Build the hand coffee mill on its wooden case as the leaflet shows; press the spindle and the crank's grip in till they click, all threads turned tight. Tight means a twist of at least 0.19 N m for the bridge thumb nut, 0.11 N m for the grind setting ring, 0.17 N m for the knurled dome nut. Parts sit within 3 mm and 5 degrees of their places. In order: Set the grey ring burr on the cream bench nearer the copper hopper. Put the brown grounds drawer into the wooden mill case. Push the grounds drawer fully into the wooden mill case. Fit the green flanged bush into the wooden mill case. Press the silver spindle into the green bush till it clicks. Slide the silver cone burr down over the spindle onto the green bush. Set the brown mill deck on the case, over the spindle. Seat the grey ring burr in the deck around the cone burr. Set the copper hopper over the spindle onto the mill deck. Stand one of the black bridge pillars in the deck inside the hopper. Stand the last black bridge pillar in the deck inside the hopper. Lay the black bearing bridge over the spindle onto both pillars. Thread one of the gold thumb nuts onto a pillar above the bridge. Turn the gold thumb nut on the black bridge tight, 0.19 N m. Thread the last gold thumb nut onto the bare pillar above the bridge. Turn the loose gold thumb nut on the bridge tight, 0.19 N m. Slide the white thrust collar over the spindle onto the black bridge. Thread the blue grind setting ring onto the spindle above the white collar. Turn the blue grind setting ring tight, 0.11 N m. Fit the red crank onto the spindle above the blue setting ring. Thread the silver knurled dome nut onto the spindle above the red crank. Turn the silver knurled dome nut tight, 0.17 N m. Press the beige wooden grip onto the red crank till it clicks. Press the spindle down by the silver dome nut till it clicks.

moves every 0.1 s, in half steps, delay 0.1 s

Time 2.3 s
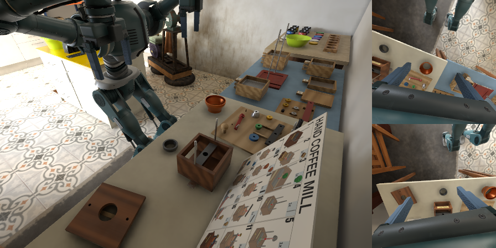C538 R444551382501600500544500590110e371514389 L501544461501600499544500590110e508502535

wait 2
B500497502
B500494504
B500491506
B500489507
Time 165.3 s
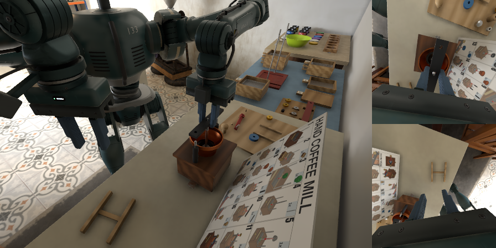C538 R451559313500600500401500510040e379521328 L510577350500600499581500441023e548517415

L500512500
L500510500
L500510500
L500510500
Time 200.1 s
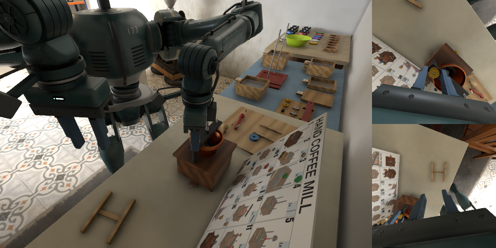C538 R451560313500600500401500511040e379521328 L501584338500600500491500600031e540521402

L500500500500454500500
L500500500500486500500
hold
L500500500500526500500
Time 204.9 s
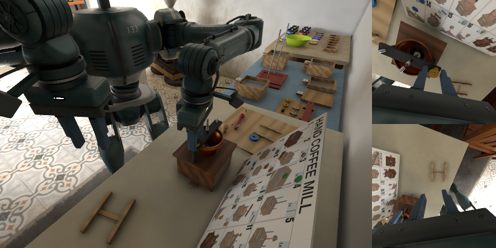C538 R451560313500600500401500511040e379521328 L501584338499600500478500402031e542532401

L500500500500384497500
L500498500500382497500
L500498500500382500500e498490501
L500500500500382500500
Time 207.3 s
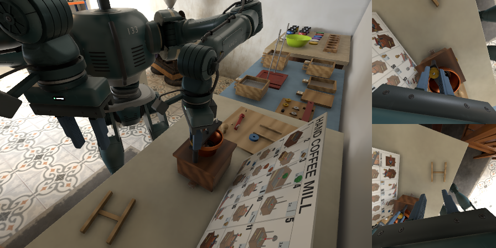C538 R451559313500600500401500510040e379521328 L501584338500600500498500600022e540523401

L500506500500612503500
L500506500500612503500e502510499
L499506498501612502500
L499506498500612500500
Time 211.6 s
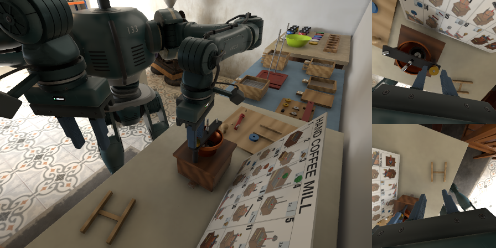C538 R451560313500600500401500511040e379521328 L501578338500600500454500411033e542530401

L500430500500498500500e490462500
L503434500500496500500
L519444506500486500509
L546456516500472500500
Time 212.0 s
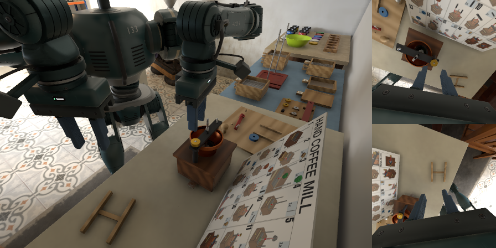C538 R451560313500600500401500511040e379521328 L502564338500600500458500409038e540523402

L576470526500454500500
L599484534500438500500e540494558
L610498538502426499500e542502564
L614508540502420499500e541508569
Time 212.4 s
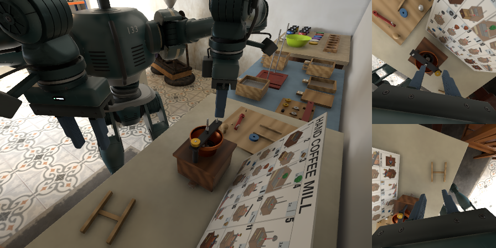C538 R451559313500600500401500511040e379521328 L521560345500600500498500400042e548522413

L612518542500416500500e537516564
L611526540500414500500e532514564
L608534540502416499500
L606540536502420499500
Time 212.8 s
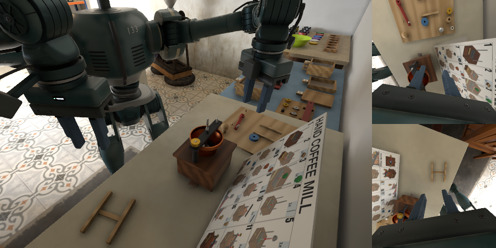C538 R451560313500600500401500510040e379521328 L547566354500600500561500421042e555525426

L603548536500424497500
L602556537499430498500
L598562535500448500500
L594570533500472500500
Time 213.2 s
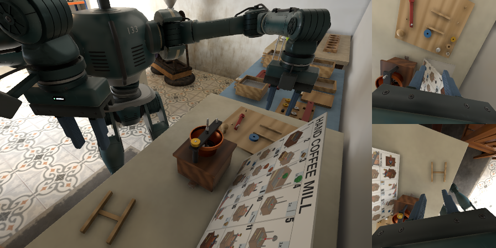C538 R451560313500600500401500511040e379521328 L565576360500600500588500453042e558531435

L584578530502490499500e507524522
L577586528e505526516
L567592523499500498500e504530509
L555598521e504532502
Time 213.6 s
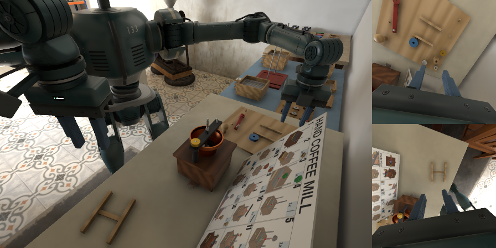C538 R451559313500600500401500511040e379521328 L582594366500600500590500457042e560537438

L541588515
L524566509
L512540503
L506520501
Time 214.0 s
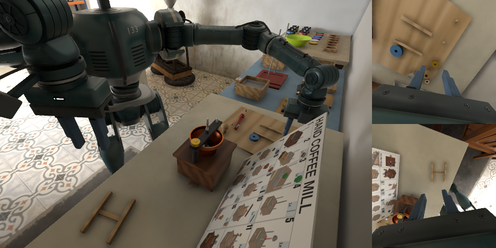C538 R451560313500600500401500511040e379521328 L588608368500600500590500457042e560542438

L502508499
hold
hold
hold
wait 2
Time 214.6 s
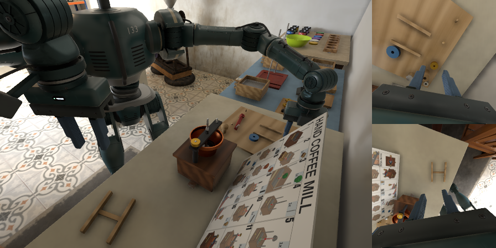C538 R451560313500600500401500511040e379521328 L588609368500600500590500457042e560543437

L500516497
L500532497
L500542497
L500540497500502500500
L499540498
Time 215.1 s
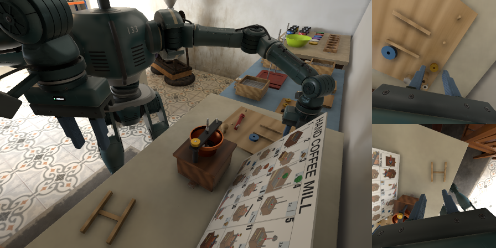C538 R451560313500600500401500510040e379521328 L588616368500600500590500457042e559546435

L499536498500500500500
L500522500
hold
hold
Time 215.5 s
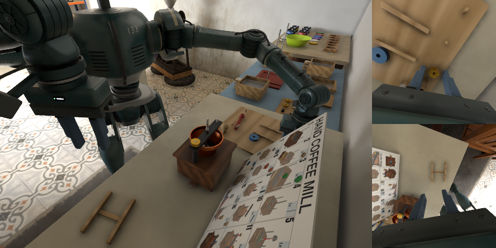C538 R451560313500600500401500510040e379521328 L588622367500600500590500456042e559548434

L500500500500500500460
L501500502500500500460
L501500502500500500460
hold
hold
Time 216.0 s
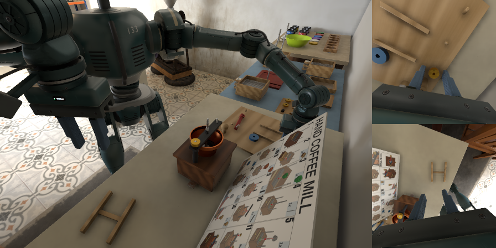C538 R451560313500600500401500511040e379521328 L588622368500600500590500456042e559548435

hold
L500500500500500500465
hold
hold
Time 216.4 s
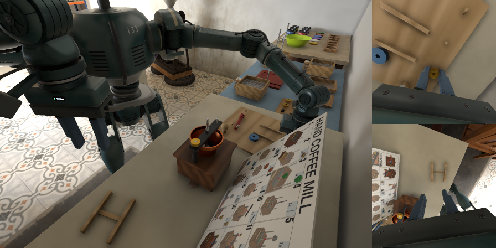C538 R451560313500600500401500511040e379521328 L588622368500600500590500456023e559548435

hold
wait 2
L500478500
L499456498
L499436498e505468506
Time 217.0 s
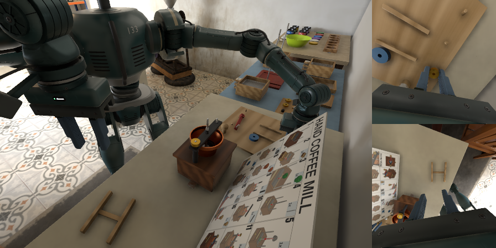C538 R451560313500600500401500511040e379521328 L588617368500600500590500456023e559546435

L499428498e505468506
L492420499501490502500e502472509
R500500500 L479416498501476502500e501472514
L453420497500448500500e503472518
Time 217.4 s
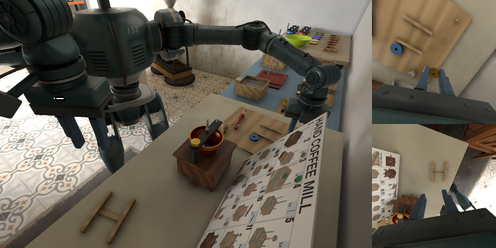C538 R451560313500600500401500510040e379521328 L586601367500600500593500463023e560540438

L429426495502422499500e501474519
L415438493502406499500e499474513
L414450494500400500500
L414458494500398500500
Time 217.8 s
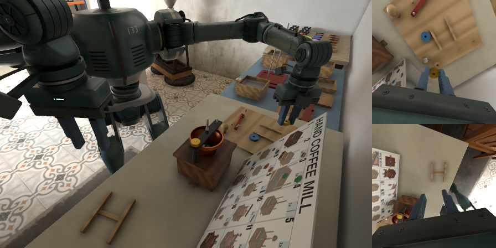C538 R451560313500600500401500511040e379521328 L568587366501600500594499533023e560535441

L414464494501398502500
L414470494501398502500
L412472492500398500500e496480488
L410474492500398500500e494474482
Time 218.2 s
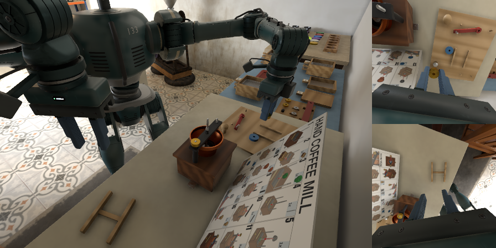C538 R451560313500600500401500510040e379521328 L550580365500600500549500587023e559532440

L405478493500398500500
L399484494500402500500
L399486494500410500500
L416492494500436500500
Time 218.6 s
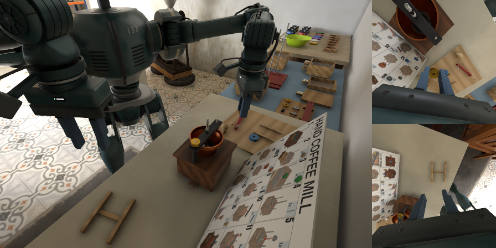C538 R451560313500600500401500511040e379521328 L532577364500600500492500600023e558528434

L439498495501464502500
L466502498501486502500
L484502499500494500500
L494500499500498500500
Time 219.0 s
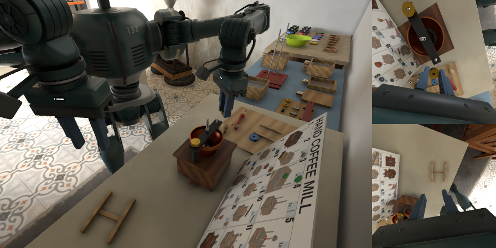C538 R451560313500600500401500511040e379521328 L523577363500600500475500597023e557527431

hold
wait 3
L500500500
L496502498
L493502498
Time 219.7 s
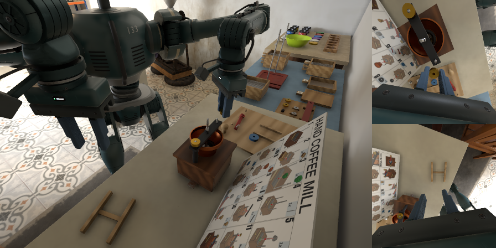C538 R451560313500600500401500511040e379521328 L523577363500600500475500597023e557527430

L490502497
L490502497
L490504497
L490502497
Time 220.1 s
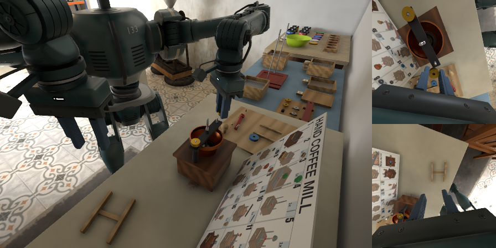C538 R451560313500600500401500511040e379521328 L521578363500600500475500597023e556527429

L490502497
L490502497
L490504497
L492504499
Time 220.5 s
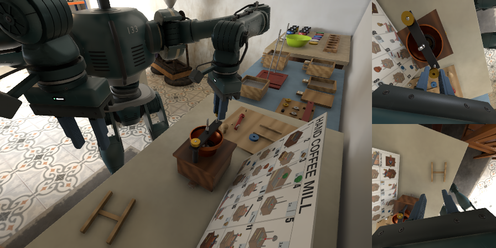C538 R451560313500600500401500511040e379521328 L519578362500600500475500597023e556527427

L496506501e498496497
L500508500e500494503
L500510500
L500510500
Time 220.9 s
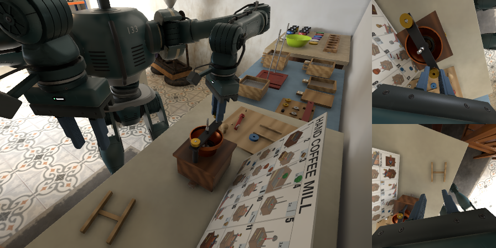C538 R451560313500600500401500511040e379521328 L518580362500600500475500597023e556526427

L500510500
L500510500
L500510500
L503510500
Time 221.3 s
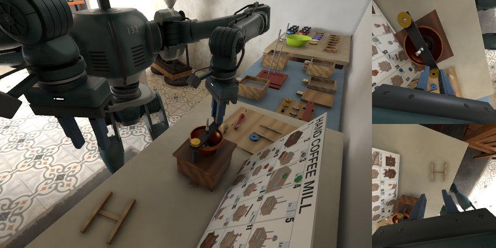C538 R451560313500600500401500511040e379521328 L518582362500600500475500597023e556527427

L502508499
L502508499
hold
L502500499
hold
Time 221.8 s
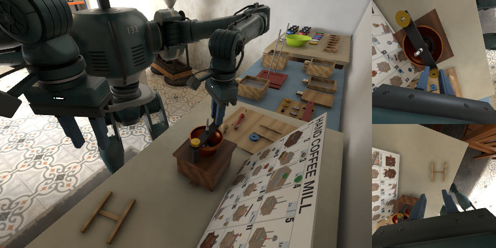C538 R451560313500600500401500510040e379521328 L518583362500600500475500597023e556528427

hold
hold
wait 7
L502502499500550500500
L503504500498598501500
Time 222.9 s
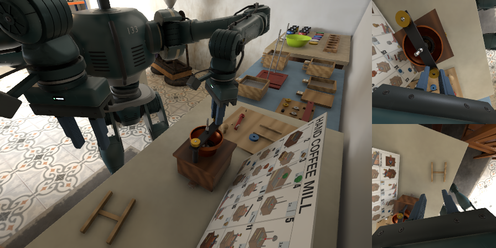C538 R451560313500600500401500511040e379521328 L518583362500600500487500599023e556528427

L503504500498620501500e502508503
L503504500498622501500
L503504500500622500500
L504504499501624502500
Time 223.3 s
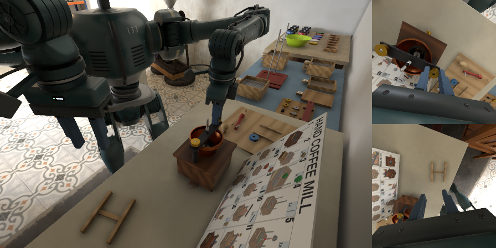C538 R451560313500600500401500511040e379521328 L518583362500600500558500582023e556530427

L503504498500624503500e501504502
L503504498500624503500
L503504498498624501500
L503504498498624501500
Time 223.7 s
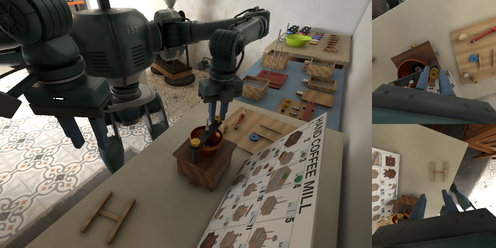C538 R451560313500600500401500511040e379521328 L518583363500600501600500498023e556531427

L503504498500622503500e502504503
L503504498500622503500
L500504497500624503500
L500504497498624501500
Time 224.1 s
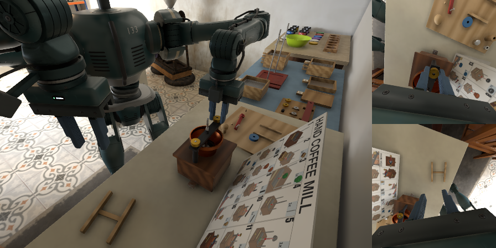C538 R451559313500600500401500510040e379521328 L519583362500600500571500430023e557533427

L500504497498624501500e499508496
L500504497500624503500
L500504497500624503500e500500500
L500504497498624501500
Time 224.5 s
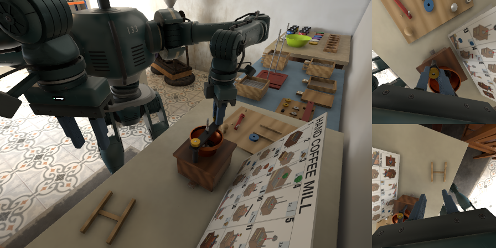C538 R451560313500600500401500511040e379521328 L519583362500600500492500400023e557534427

L499504498498624501500
L499504498498624501500
L499504498498622501500e499508496
L500504500500622503500
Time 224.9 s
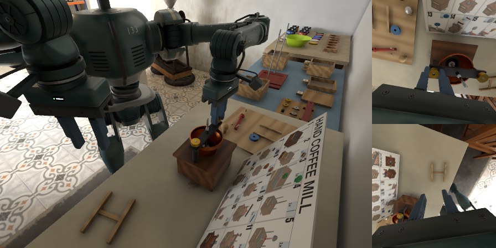C538 R451560313500600500401500511040e379521328 L519583362500600500418500442023e557535426

L500502500500624503500e500502500
L500500500500616503500
L500500500500576500500
hold
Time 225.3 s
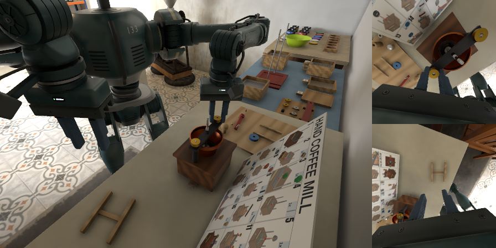C538 R451560313500600500401500511040e379521328 L518583362500600500402500520023e557536426

L502500499500506500500
hold
hold
L502500499500500500510
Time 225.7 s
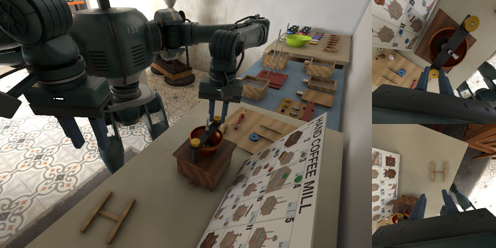C538 R451560313500600500401500511040e379521328 L518583362500600500403500526023e557536426

L502500499500500500508
L500500500
hold
L498500501500492500500
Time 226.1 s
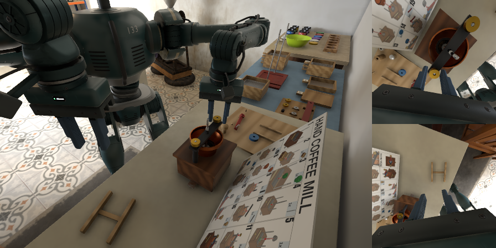C538 R451560313500600500401500510040e379521328 L519583362500600500403500526031e557536426

L501500502500454500500
L501500502500412500500e500492503
L501500502502388499500
L500500500500384497500
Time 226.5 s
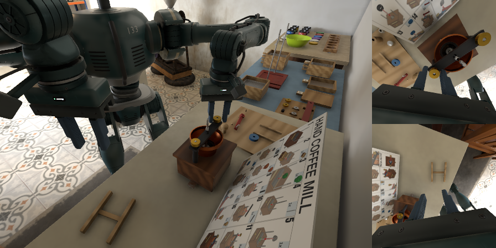C538 R451560313500600500401500511040e379521328 L519583362500600500403500474031e557535427

L500500500500382497500
L498500501502382499500e499494498
L498500501500382500500
L500500500499384498500
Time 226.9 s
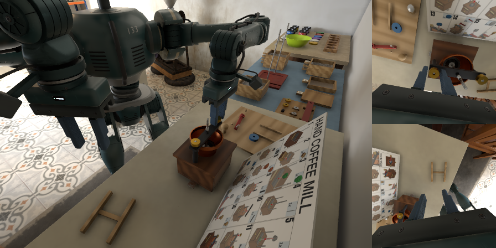C538 R451559313500600500401500510040e379521328 L518583362500600500455500411031e557534427

L502500499500384497500e500490503
L500500500502384499500
L500500500502382499500
L500500500502382499500
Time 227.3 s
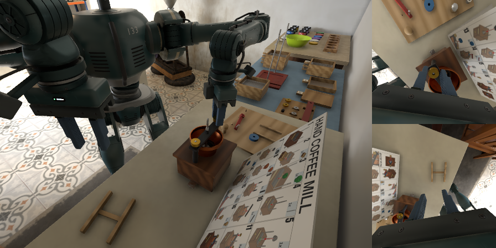C538 R451560313500600500401500511040e379521329 L519583362500600500535500406031e557533427

L500500500500382500500e499494498
L500500500499384498500
L500500500500384497500e500486503
L500502500502384499500
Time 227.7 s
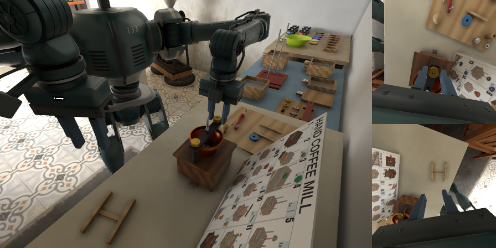C538 R451560313500600500401500510040e379521328 L519583362500600500593500463031e556532427

L499498498500384500500
L500500500500382500500
L501500502502382499500e500490503
L500500500502382499500
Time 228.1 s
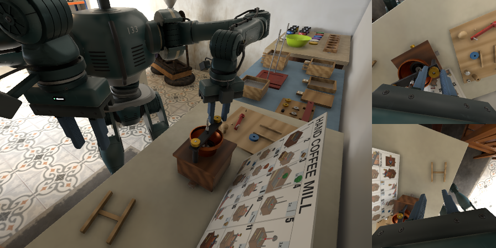C538 R451560313500600500401500511040e379521328 L519583362500600500590500545031e556530427

L500500500500384497500
L500500500500384497500
L500500500499384498500e498490501
L500500500500382500500
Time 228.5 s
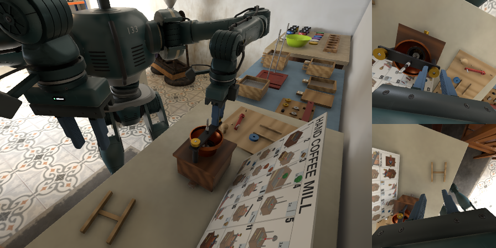C538 R451560313500600500401500511040e379521328 L519583362500600500527500596031e556529427

L500500500500384500500
L500500500502390499469
L500500500502430499500
L499500498500472500500
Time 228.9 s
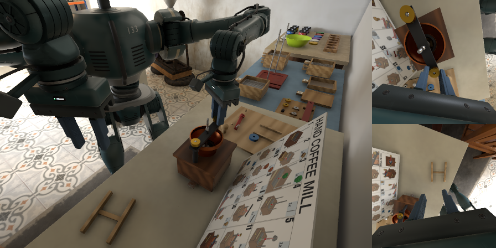C538 R451560313500600500401500510040e379521328 L519583362500600501458499591024e556528427

hold
L499500498499508498500e498492501
L499502498498546501500e500494503
L499504498498590501500
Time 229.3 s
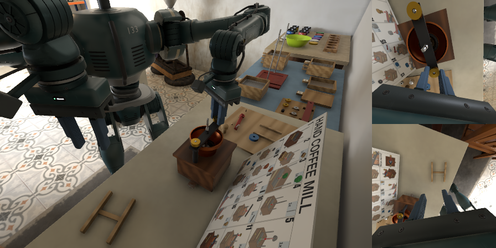C538 R451560313500600500401500511040e379521328 L519583362500600501467500594024e556527427

L499504498498614501500
L499504498500620503500
L500504500500620503500
L500504500500618503500e501504502
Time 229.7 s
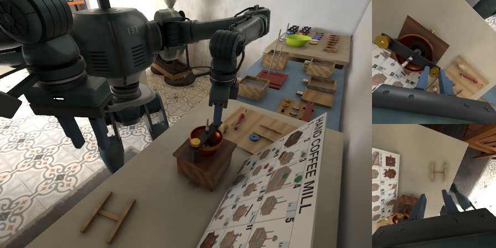C538 R451560313500600500401500511040e379521328 L519583362500600500546500589024e556530427

L500504500500620503500
L500504500500620503500
L500504500500620503500
L501504502498620501500e501506502
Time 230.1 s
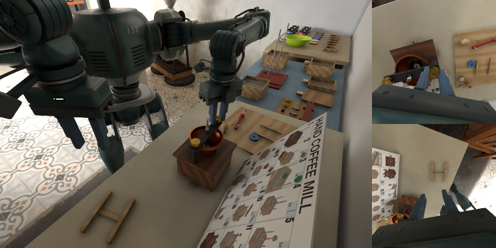C538 R451560313500600500401500511040e379521328 L518583362500600500597500526024e556531427

L501504502500620503500
L501504502501618502500
L501504502501618502500e501504502
L503504500501620502500
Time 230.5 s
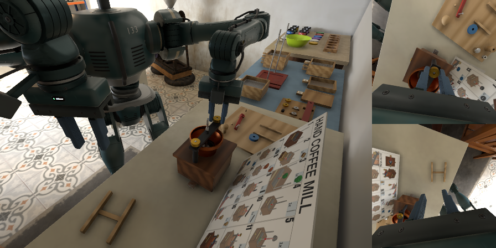C538 R451560313500600500401500511040e379521328 L518583362500600500584500446023e556532427

L503504500501620502500
L503504500500618503500
L503504500500618503500e502504503
L503504500501620502500
